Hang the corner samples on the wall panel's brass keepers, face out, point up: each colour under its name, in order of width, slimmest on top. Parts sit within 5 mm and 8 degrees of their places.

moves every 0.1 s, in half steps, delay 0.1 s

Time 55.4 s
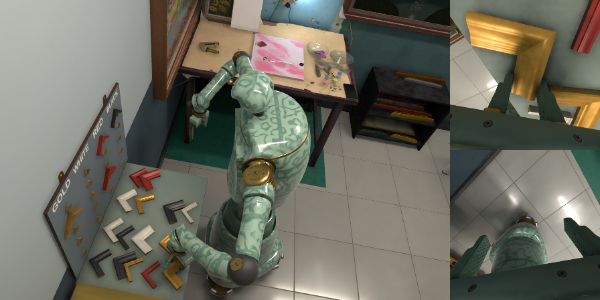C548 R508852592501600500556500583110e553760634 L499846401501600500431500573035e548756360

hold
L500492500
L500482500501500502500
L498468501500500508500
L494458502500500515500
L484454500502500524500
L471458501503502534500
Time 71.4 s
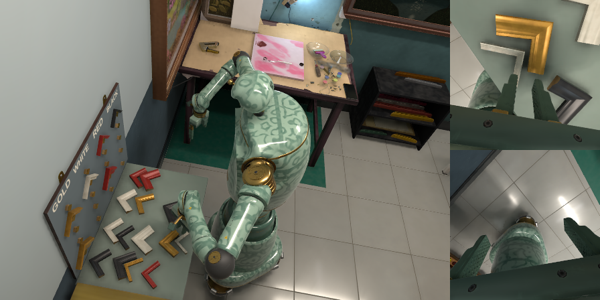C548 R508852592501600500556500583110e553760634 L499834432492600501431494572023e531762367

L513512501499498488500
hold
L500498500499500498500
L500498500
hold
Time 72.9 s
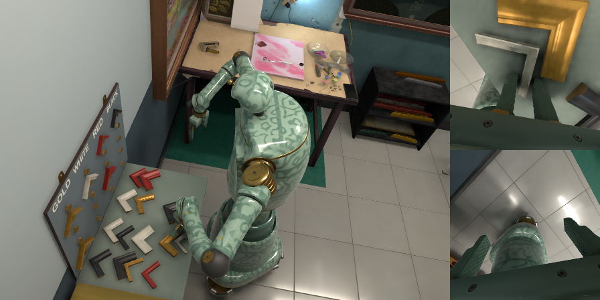C548 R508852592501600500556500583110e553760634 L502847434500600500431500572023e528768370

hold
L500500500500500500477
hold
L500498500
hold
hold
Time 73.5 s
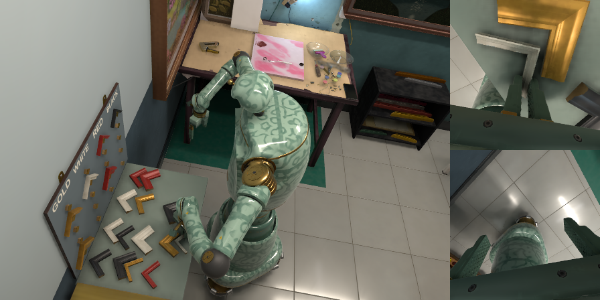C548 R508852592501600500556500583110e553760634 L502847433500600500431500572010e528768370

L500492500
L500482500
L498468501500500506500
L490458501500500515500
L467452500502500524500e510476489
L442450499502502532500e508476490
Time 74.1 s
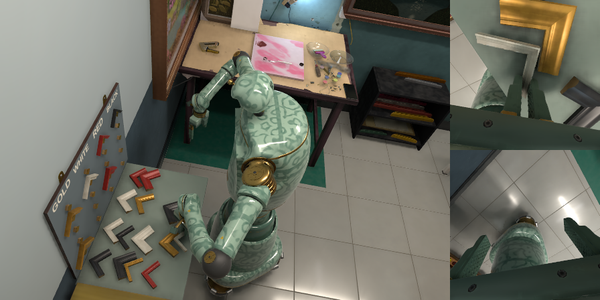C548 R508852592501600500556500583110e553760634 L500839434492600500431494572010e530764368

L423446500502502539500
L411440501503502541500
L409430501503502541500
L409420501502502539500
L416414504502502539500
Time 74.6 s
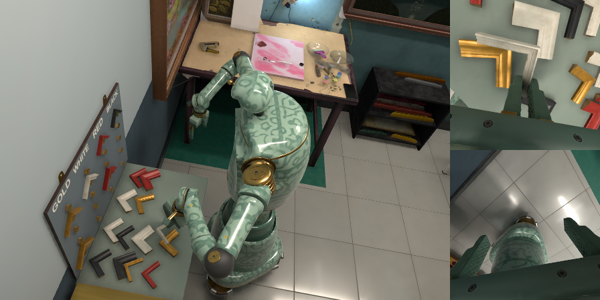C548 R508852592501600500556500583110e553760634 L478823434459591503438470573010e530760367

L419412505503502541500
L423408506503502541500
L427404505504504538500
L429404506504504538500
L431402506503502541500
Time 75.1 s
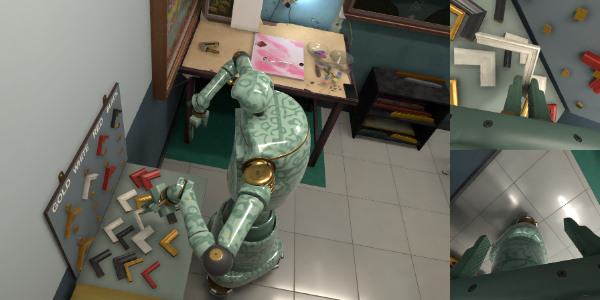C548 R508852592501600500556500583110e553760634 L457798435430571507455448573010e528756367

L434400507503500541500e486486504
L436398507502502539500e485484506
L438396506502502539500e485490506
L442398507503502541500e484494508
L444404507503502541500
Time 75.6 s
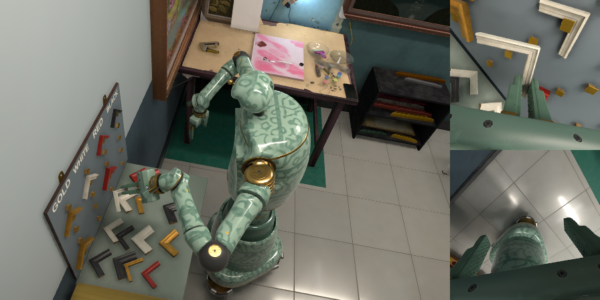C548 R508852592501600500556500583110e553760634 L439771437410542510477435572010e524753369

L448410508502502539500
L455420508504502538500
L460432506504502538500
L468454504502502532500
L476476502502502524500
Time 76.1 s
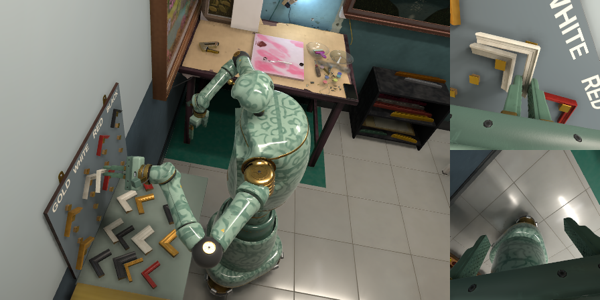C548 R508852592501600500556500583110e553760634 L427750439401508512502429571010e519755372

L488490501
L498498501499500504500
hold
hold
L480502503
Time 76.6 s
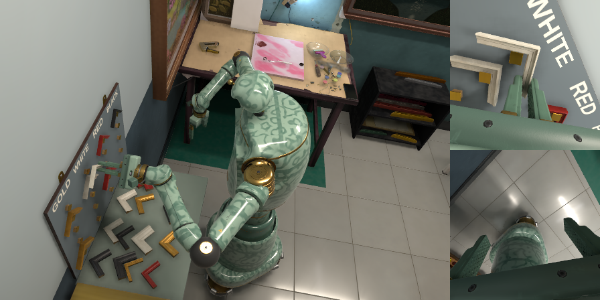C548 R508852592501600500556500583110e553760634 L424748440401500513509430570010e519756372

L463506508500502500500
L461506508
L470504506
L484504502
L496508499
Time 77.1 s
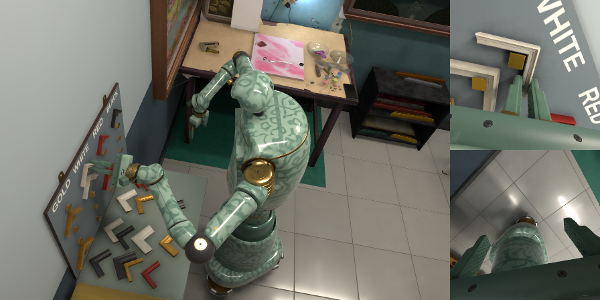C548 R508852592501600500556500583110e553760634 L417750441401500513509430570010e514757376

L498512499
L500514500
hold
hold
L500502500500500500510
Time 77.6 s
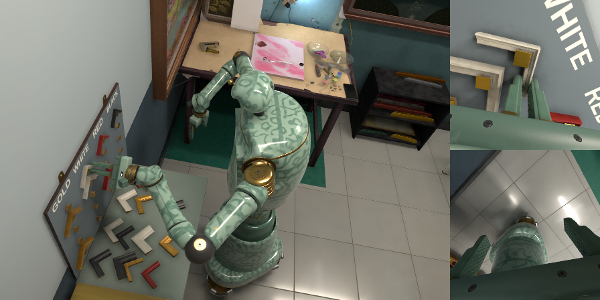C548 R508852592501600500556500583110e553760634 L417752441401500513510430570010e515758376

hold
L502498499
L504496499
L510496499
L520498497e510490491
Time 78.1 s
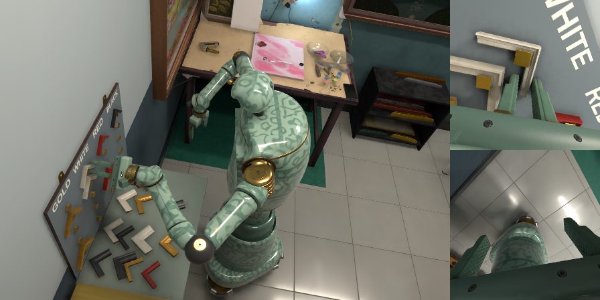C548 R508852592501600500556500583110e553760634 L417752441401500513510430570020e515758375

L534502495500500494500
L545504492500498485500
L552516492498496476500
L554526494498494468520
L556544493497494464500
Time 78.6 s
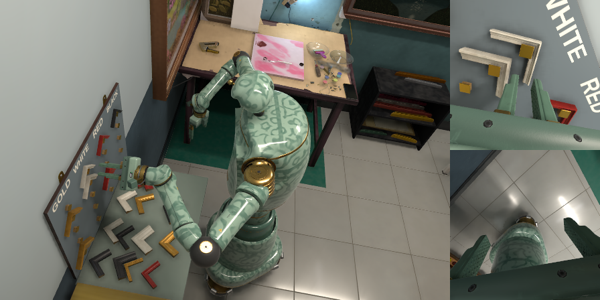C548 R508852592501600500556500583110e553760634 L427754439401513511499429571022e520754371

L556556493497494464500
L558568493496494462500
L560576492498494461500
L560586492498494463500
L560592492498492463500
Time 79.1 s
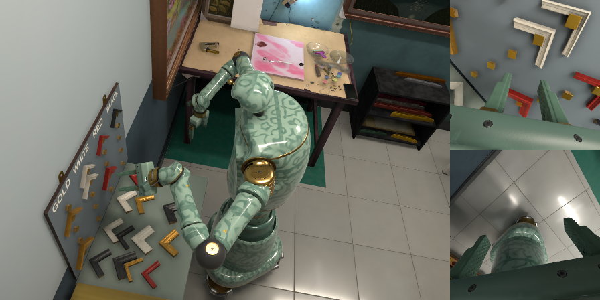C548 R508852592501600500556500583110e553760634 L441769438409542506475435572040e523753369

L561598494496492462500
L561600494496494462500
L559602495498494461500e500510500
L559600495498494463500
L562596494497494464500
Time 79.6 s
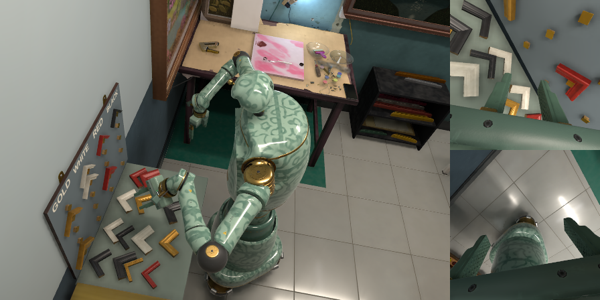C548 R508852592501600500556500583110e553760634 L459798436431572499449451571040e524757369

L569592494496494462500
L571586496498494463500
L573580495498492463500
L571572496496492462500
L565566497496494462500
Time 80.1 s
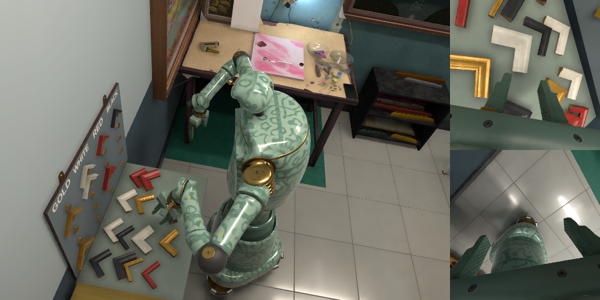C548 R508852592501600500556500583110e553760634 L477821434459591494432474568040e524762370

L559558497498494463500
L551548497499494465500
L534536497499496471500
L518526499498496478500
L508512500
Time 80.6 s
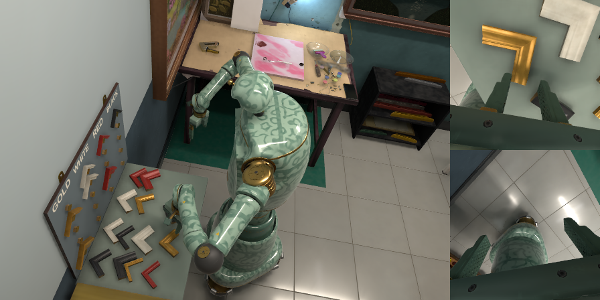C548 R508852592501600500556500583110e553760634 L490835433488599490424497565040e521765372

hold
hold
hold
L497514497
L494530493499502498500
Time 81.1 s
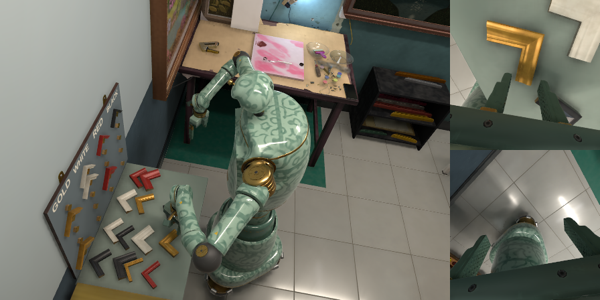C548 R508852592501600500556500583110e553760634 L490836433491599490423500564040e521765373

L495538495
L498538499
L500530500
L502520499
L502510499
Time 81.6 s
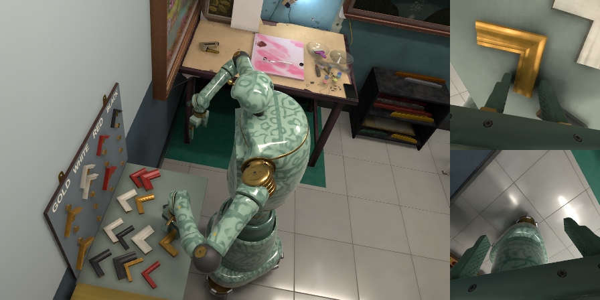C548 R508852592501600500556500583110e553760634 L489845432492599489424501565040e521770374

hold
L500500500
hold
L500500500500500500460
hold
hold
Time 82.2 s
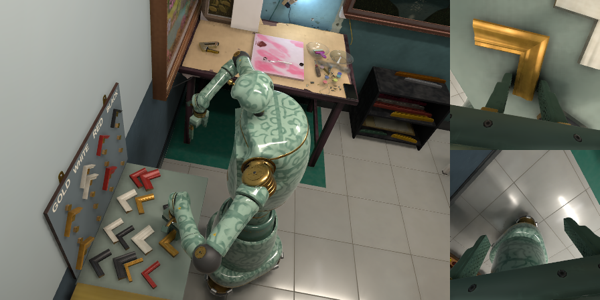C548 R508852592501600500556500583110e553760634 L489846432492599490424500565028e521770374

hold
L502498499
L502490499
L500482500501500502500
L496468499500500508500
L493456498500500515500
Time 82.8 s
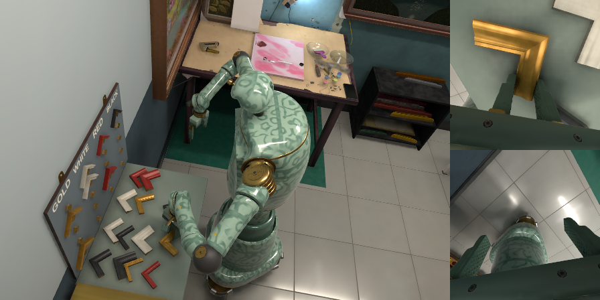C548 R508852592501600500556500583110e553760634 L489843432491599490424499565028e522769374

L484452496500502525500
L475452490500504533500
L463454485500504539500
L454454481500504539500
L447456479500504539500
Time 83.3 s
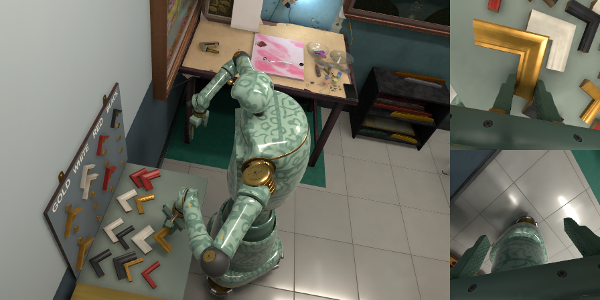C548 R508852592501600500556500583110e553760634 L481830429461591491430476567028e529764368

L441458474500504539500
L434458470501504541500
L429458467501504541500
L427458466502504539500
L424460464502504539500e518482491
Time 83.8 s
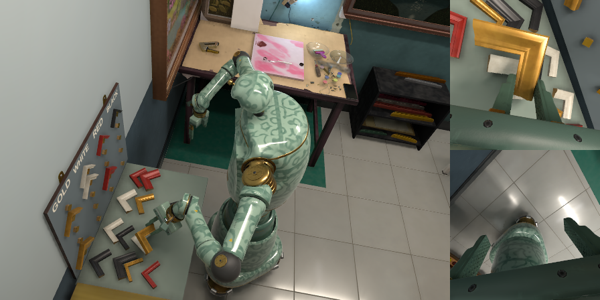C548 R508852592501600500556500583110e553760634 L463819422431572494445453569028e537761364

L422462465500504539500e513492494
L422462465501504541500e508498498
L422464465501504541500
L422464465501504541500
L427466468502504539500
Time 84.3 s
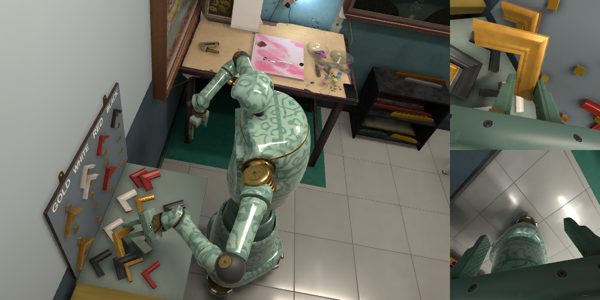C548 R508852592501600500556500583110e553760634 L442809412409542497469437571028e538761363

L432468470502504539500
L437468473501502541500
L444470478501502541500
L452474482502504539500
L457476487502504537500
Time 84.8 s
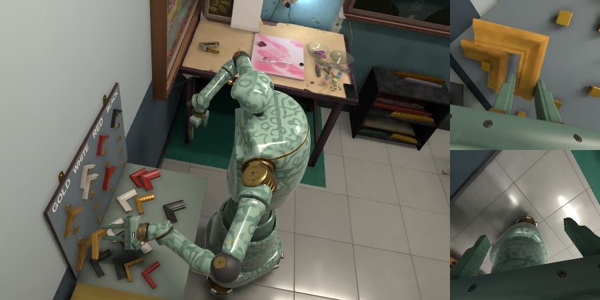C548 R508852592501600500556500583110e553760634 L428801406401511501493430571028e536765365

L467482494500502531500
L477490500500502525500
L490496501
L498498499
hold
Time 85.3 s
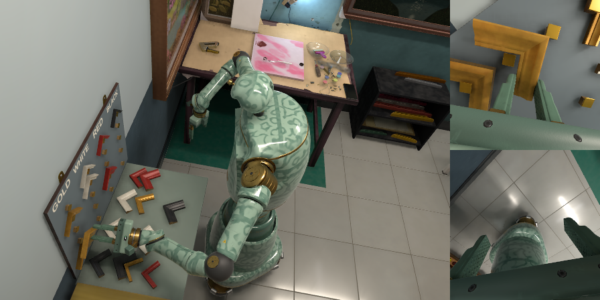C548 R508852592501600500556500583110e553760634 L421798405401490503509429570028e531772369

hold
L478504502498500501500
L456508505
L456506505498500501500
L468502504e473502515
L484504500
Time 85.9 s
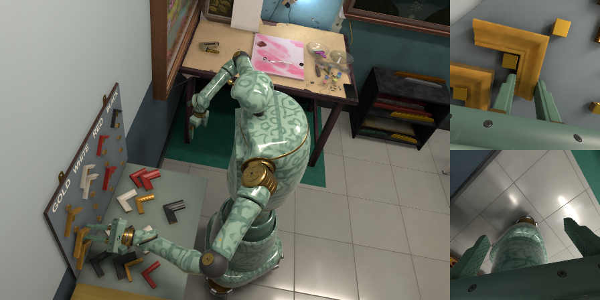C548 R508852592501600500556500583110e553760634 L414800406401490504510430571028e527774372

L492510500
L492514500
L494512502
L494506502
hold
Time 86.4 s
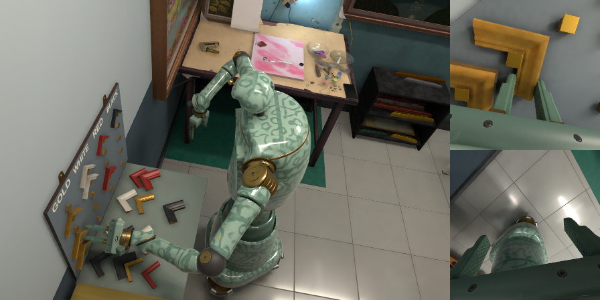C548 R508852592501600500556500583110e553760634 L413801406401490503510431571028e525775374

hold
L496504499500500500510
L498502499
L502498499
L506494500
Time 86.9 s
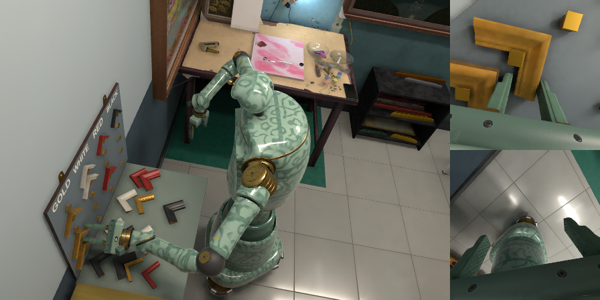C548 R508852592501600500556500583110e553760634 L413802406401490504510431572038e525775374

L512496499
L520498497
L534500495500500494500
L547502496500500485500
L550508495500500475500
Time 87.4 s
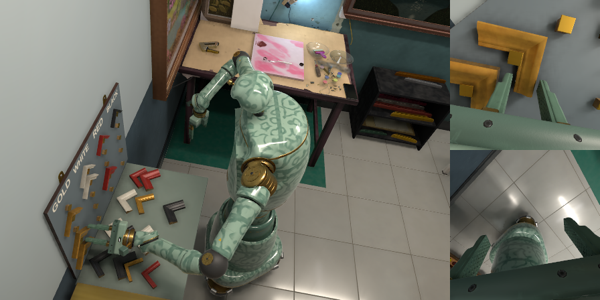C548 R508852592501600500556500583110e553760634 L417802406400491503508431571038e528774371

L550512493500500467490
L550516493498500463500
L550520495498500463500
L550522495500500463500
L552524492500500461500
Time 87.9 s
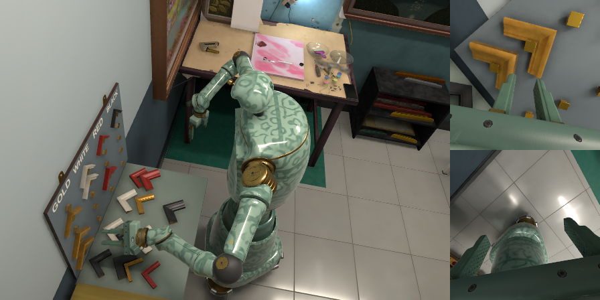C548 R508852592501600500556500583110e553760634 L430805404402520502488432572028e538764364

L552526492500500461500
L552528492500500463500
L552532492500500463500
L550532493500500461500
L549532491500500461500
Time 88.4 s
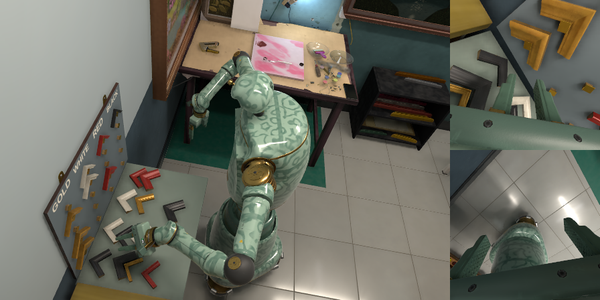C548 R508852592501600500556500583110e553760634 L445814401417555502463441572028e546755360

L550532493500500461500
L550532493500500461500
L548532495500500461500
L546532494500500461500
L544532495500500461500
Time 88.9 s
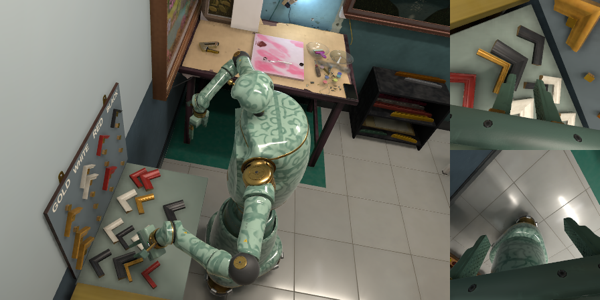C548 R508852592501600500556500583110e553760634 L458822399441581501445458572028e547753360

L542530495500500461500
L540530496500500463500
L538528496498500463500e471500508
L536526497498500461500
L532522498500500461500
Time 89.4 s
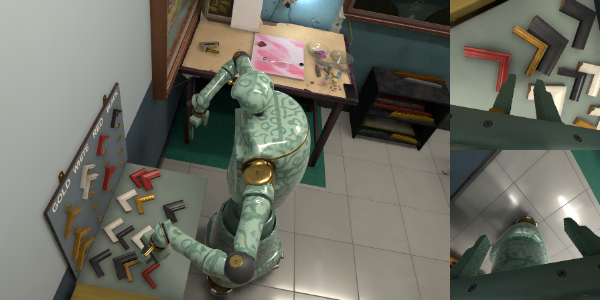C548 R508852592501600500556500583110e553760634 L468830398469595501435478572028e544753361

L531524498500500463500
L520522499500498469500
L512518499498498478500
L504510499499500488500
L502502499
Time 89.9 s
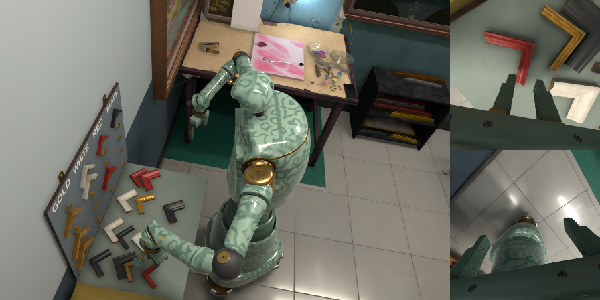C548 R508852592501600500556500583110e553760634 L474836397499600500430499572028e534755364

hold
hold
L504516501
L506534500
L504542501
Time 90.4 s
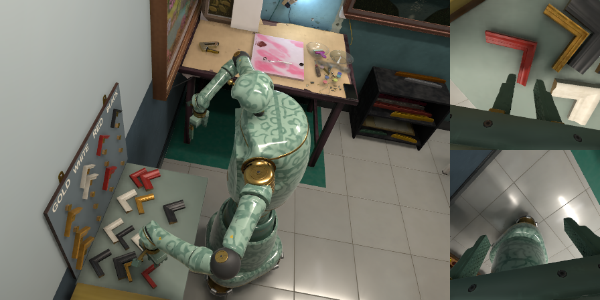C548 R508852592501600500556500583110e553760634 L475838397500600500431500572028e534756364

L502538501
L502532501500498500500
L500522500
hold
L500502500
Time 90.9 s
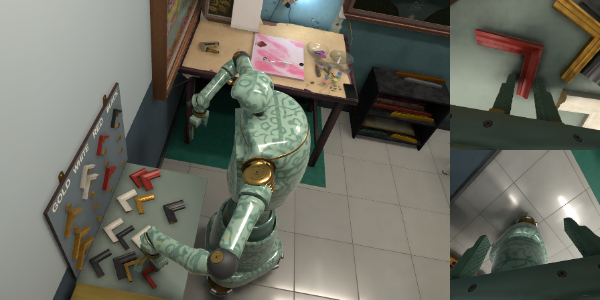C548 R508852592501600500556500583110e553760634 L475846397500600500430500571028e532759365

hold
hold
L500498500500500500472
hold
hold
hold
